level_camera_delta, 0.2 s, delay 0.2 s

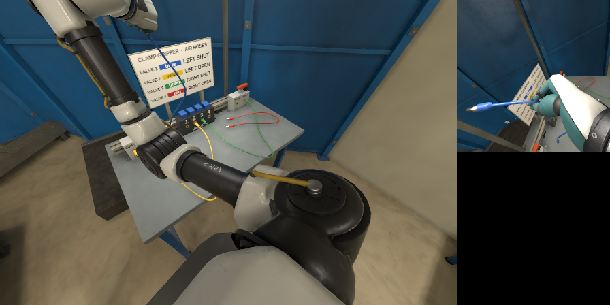R -268 95 558, -65 48 59, 67 0 74, 0, tips 8 45 124, 17 47 124, 6 45 63, -10 43 56, -22 42 51. Base. Head -48 49. Camera 688, 0 76 65, 100 0 0

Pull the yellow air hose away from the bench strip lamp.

R500500500t508515495i503486494m500500500r499500500l500500500 B500500500
